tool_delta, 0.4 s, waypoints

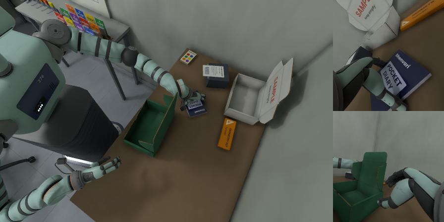R -201 653 104, 49 58 64, 84 -52 -17, 41, tips 13 13 104, 18 66 105, 4 66 106. L 156 791 420, 1 100 0, -95 1 -31, 81, tips 13 20 98, 18 -95 99, 3 -100 98. Base. Camera 1574, 1 90 43, 100 -1 0

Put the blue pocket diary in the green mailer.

R500500500500500500501t500500500i501500501m500500500 L500500500500500501500t501478507i499515505m500511503 B500500500
